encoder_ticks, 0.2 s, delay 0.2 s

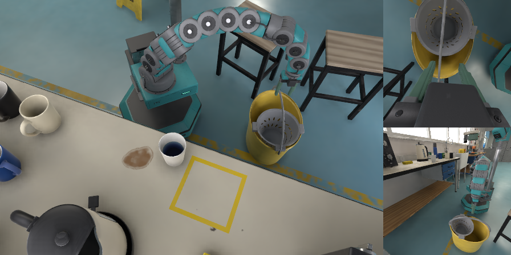R joints -23 13 -22 13 34 28 75, 404 497 476, 0 -1 -100, -42 -91 1, 50. Torso joints 141. Camera 969 -201 1549, -45 19 -87, 39 92 0
1781,2193,1792,2192,2430,2362,2903,50,141

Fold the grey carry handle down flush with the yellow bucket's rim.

1779,2210,1787,2174,2411,2365,2971,50,141
